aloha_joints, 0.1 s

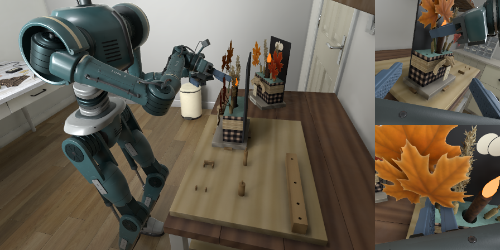R joints 61 -9 -84 93 -6 -101 -119, 482 137 221, 91 0 -41, 16 -93 34, 10. L joints -18 19 23 112 110 -68 101, 388 244 163, 58 -81 1, -81 -58 -1, 110. Torso joints 451. Base. Camera 594 -761 545, -27 82 -50, 96 27 -7
[-0.308, 0.331, 0.402, 1.952, 1.925, -1.187, 1.764, 1.00, 1.060, -0.159, -1.472, 1.621, -0.105, -1.765, -2.072, 0.09, 0.451, 0.000, 0.000, 0.000]

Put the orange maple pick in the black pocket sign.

[-0.308, 0.331, 0.402, 1.952, 1.926, -1.188, 1.764, 1.00, 1.073, -0.172, -1.458, 1.520, -0.093, -1.669, -2.073, 0.07, 0.451, 0.000, 0.000, 0.000]
